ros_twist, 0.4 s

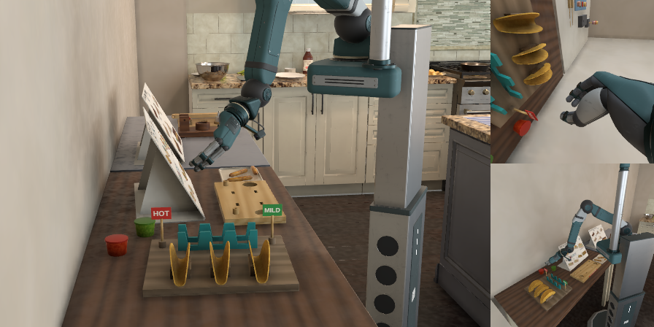R 262 581 231, 66 35 -66, -46 89 0, 23, tips 15 28 125, 21 66 126, 4 66 125. Base. Camera -460 1833 597, 42 -87 -25, -90 -43 -1

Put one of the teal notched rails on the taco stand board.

twist: {linear: {x: 0.002, y: 0.000, z: 0.000}, angular: {x: 0.00, y: 0.00, z: 0.00}}
gripper: {position: 0.022}
thumb: {thumb_x: 0.000, thumb_y: 0.000, thumb_z: 0.000}
index: {index_x: 0.000, index_y: 0.000, index_z: 0.000}
middle: {middle_x: 0.000, middle_y: 0.000, middle_z: 0.000}
cmd_vel: {linear: {x: 0.000, y: 0.000}, angular: {z: 0.146}}
